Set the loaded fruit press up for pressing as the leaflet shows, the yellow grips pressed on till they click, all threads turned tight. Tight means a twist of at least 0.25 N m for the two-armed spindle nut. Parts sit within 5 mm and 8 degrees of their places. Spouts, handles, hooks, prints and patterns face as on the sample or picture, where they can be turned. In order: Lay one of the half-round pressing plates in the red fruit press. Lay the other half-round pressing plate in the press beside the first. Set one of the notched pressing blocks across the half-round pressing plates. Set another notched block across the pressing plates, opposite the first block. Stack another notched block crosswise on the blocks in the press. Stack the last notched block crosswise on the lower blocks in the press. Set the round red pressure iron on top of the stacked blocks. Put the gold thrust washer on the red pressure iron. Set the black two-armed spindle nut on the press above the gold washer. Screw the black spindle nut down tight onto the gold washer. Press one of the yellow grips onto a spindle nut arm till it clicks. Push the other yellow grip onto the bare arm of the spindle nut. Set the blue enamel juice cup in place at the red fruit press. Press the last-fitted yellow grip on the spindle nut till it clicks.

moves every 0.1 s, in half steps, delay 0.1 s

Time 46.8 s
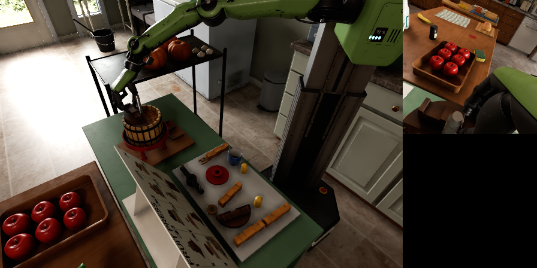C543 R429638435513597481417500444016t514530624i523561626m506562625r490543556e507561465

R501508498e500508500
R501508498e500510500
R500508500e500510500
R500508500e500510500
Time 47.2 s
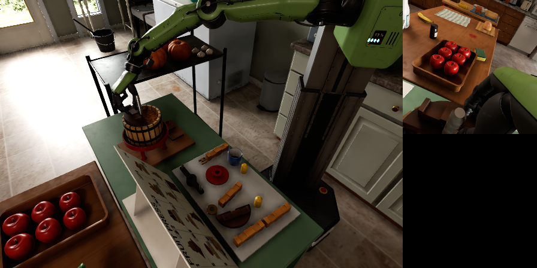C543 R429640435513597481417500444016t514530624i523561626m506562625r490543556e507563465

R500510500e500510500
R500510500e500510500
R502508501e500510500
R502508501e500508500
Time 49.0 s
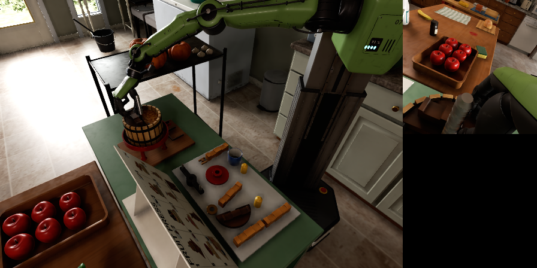C543 R429645435512597481417500444016t514530624i523561626m506562625r490543556e507569465

hold
hold
R500500500
hold
hold
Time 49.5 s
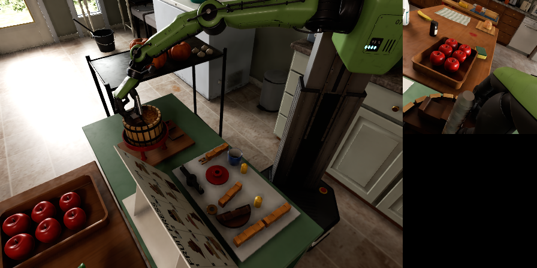C543 R429645435512597481417499444016t514530624i523561626m506562625r490543556e508569466

hold
R500500500
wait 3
Rt505528489i498485495
Rt503514496i499493498m500495498
Rt500499500i499500500m500501500
Rt500498500i499501500m500502500
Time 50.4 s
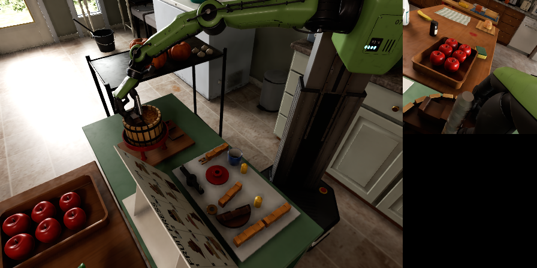C543 R429645435512597481417499444016t515530624i524561626m506562625r490543556e508569466

Rt500497500i500503500m500503500
Rt500497500i500504500m500504500
Rt500494500i500509499m500507500r500499503
Rt500496500i500507499m500505500r500499505
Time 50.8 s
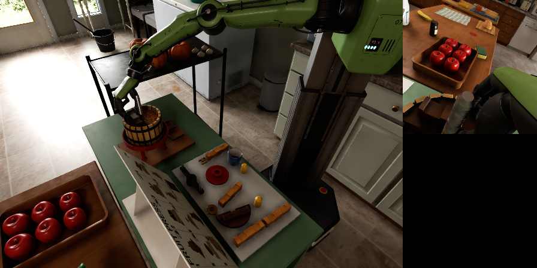C543 R429646435512597481417499444023t515527624i523564626m506566625r490543556e508569466

Rr500499505
Ri500501500r500499505
Rm500502501r500499505
R499494502500498500500m501503501r500499504
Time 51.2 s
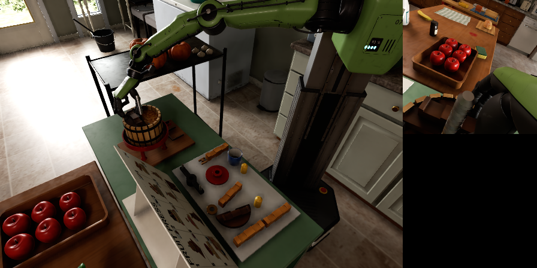C543 R429646435512597481417499444032t515523624i523571625m506569625r490542561e508569466

R498486504r500499503
R493468510501496498500
R486446518501494498500m499500500
R477448497499496506500m499499500
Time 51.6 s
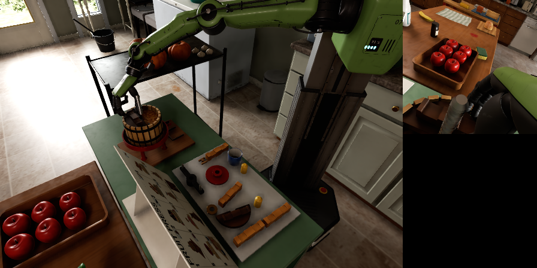C543 R429643437513597481418500442034t515523624i523571625m507572626r490540566e507568465

R469474456500502518500
R468500424500506525500
R473512415499510527500
R482514420498512526500
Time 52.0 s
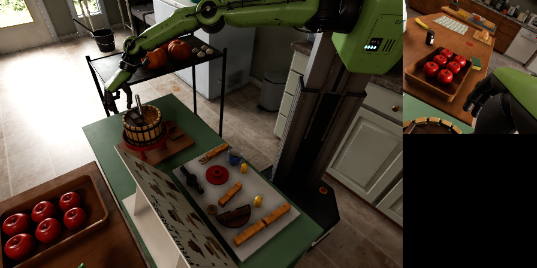C543 R423636430503598481419492443033t515523624i523571625m506571626r490540566e506566462

R489512426498512524500
R498510431497514523500
R506510438495514522500
R514510444494516520500
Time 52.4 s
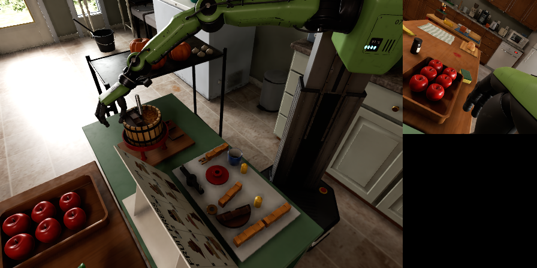C543 R419639414484597480416477450033t515523624i523571625m506571626r490540566e506564459

R522510450493518517500
R530510457492520516500
R536510462491522513500
R545510467490524510500
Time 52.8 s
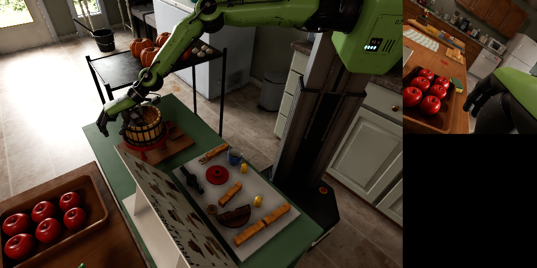C543 R423641403470593479415464462033t515523624i523571625m506571626r490540566e506565460

R553512474487526507500
R561516483485528503500
R567518488484530500500
R574524494481532497500
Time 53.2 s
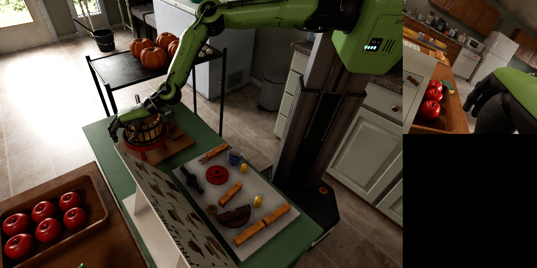C543 R433644397461589477412456482033t515523624i523571625m506571626r490540566e507568463

R576530498480532494500
R573534498481530490500
R572536500480530487500
R571538499481530485500
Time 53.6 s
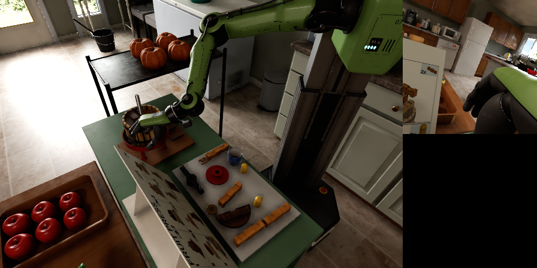C543 R448649396459587474409459508033t515523624i523571625m506571626r490540566e511581468

R571540499481528485500
R569542498480528482500
R566544499482528483500
R565544496483530482500
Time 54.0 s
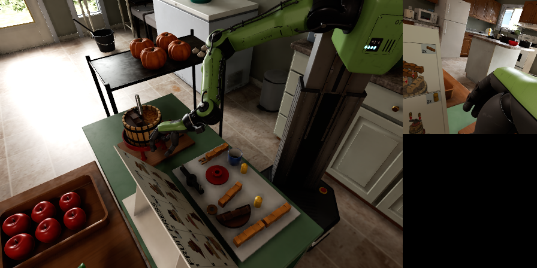C543 R463657396463588470409473533033t515523624i523571625m506571626r490540566e517596471

R564544495485530481500
R563544497487530482500
R560544498489532483500
R561542501492534482500
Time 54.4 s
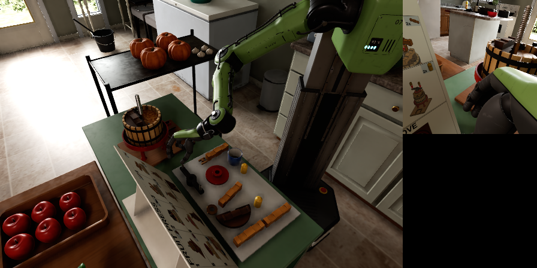C543 R477666396467589467416489554033t515523624i523571625m506571626r490540566e526610469

R560538502496534482500
R555532507500534484500
R552528509503534486500
R549522515508534486500
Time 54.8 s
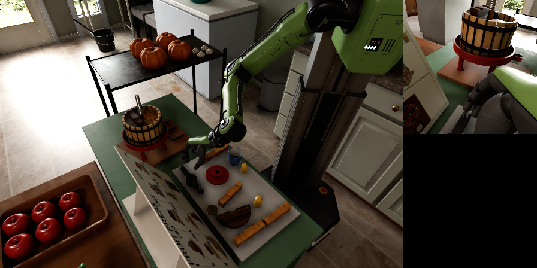C543 R489674396471591471432501573033t515523624i523571625m506571626r490540566e535621463

R548516516511534488500
R542508515512530490500
R534504513511522492500
R520502509507514495500
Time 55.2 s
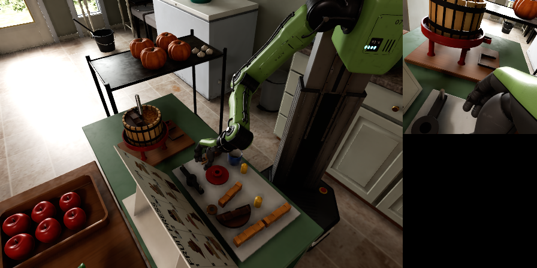C543 R499678400473595484451501587033t515523624i523571625m506571626r490540566e541627457

hold
hold
hold
hold
hold
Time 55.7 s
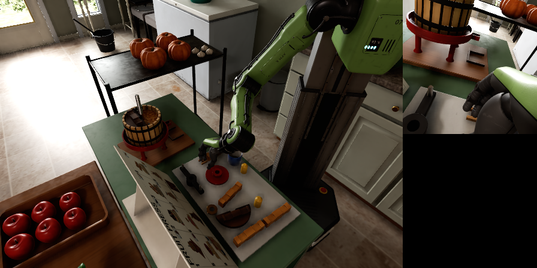C543 R501678401475596488456499590033t515523624i523571625m506571626r490540566e542628455

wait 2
R500498500
R500490500e500490500
R500476500e500476500
R501460498e500462500
R500450500e497456501
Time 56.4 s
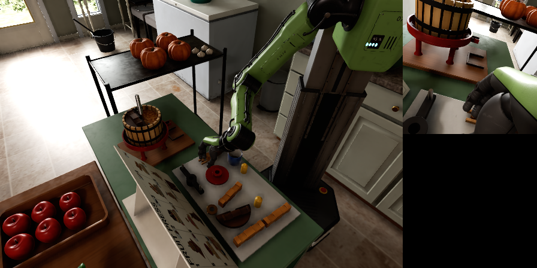C543 R501675401475596489456499590033t515523624i523571625m506571626r490540566e542626455

R500444500e497452501
R499446502e497452501
R500450500e499452502
R499452502e499454502
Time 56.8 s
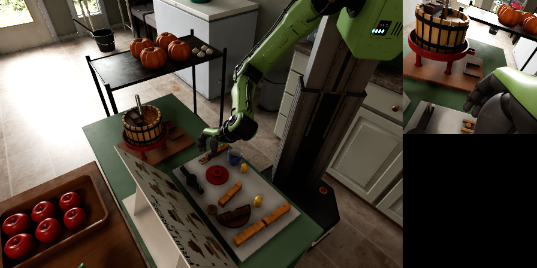C543 R501664401474596489456499590033t515523624i523571625m506571626r490540566e542616455

R500452500e500454500
R500454500e500454500
R500458500e502454501
R499470502e504460502
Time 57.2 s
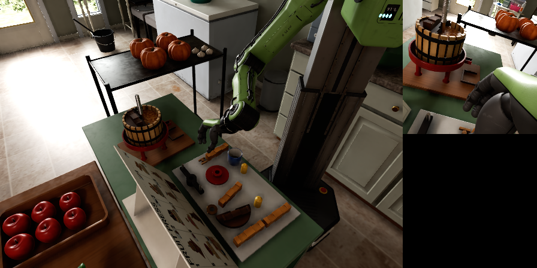C543 R501654401474596489456499590033t515523624i523571625m506571626r490540566e542606455

R502484501
R502496501
hold
hold
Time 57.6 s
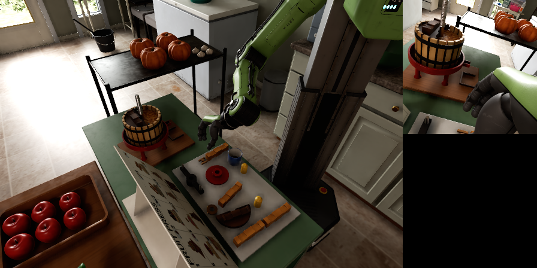C543 R501651401475596489456499590033t515523624i523571625m506571626r490540566e542601455

hold
hold
B500500507
B500500521
B500500539
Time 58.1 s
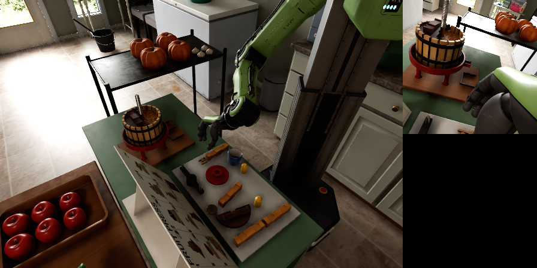C543 R502651400475596488455499589033t515523624i523571625m506571626r490540566e542601454

R500498496 B500500553
B500500564
R502500497 B500500571
R503500500 B500500572
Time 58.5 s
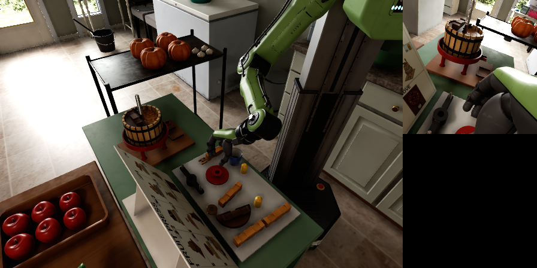C543 R512651379477596484442499581033t515523624i523571625m506571626r490540566e543601441

B500500568
B500500559
B500500547
R499500501 B500500530
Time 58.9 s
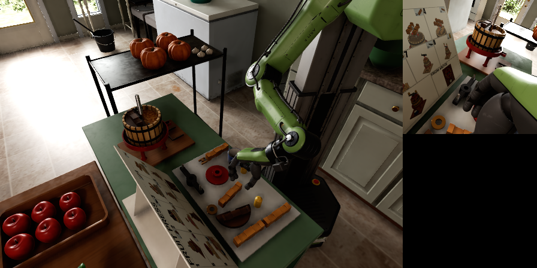C543 R529651357481596480428499569033t515523624i523571625m506571626r490540566e548601424

B500500513
R498500504
R500500503
hold
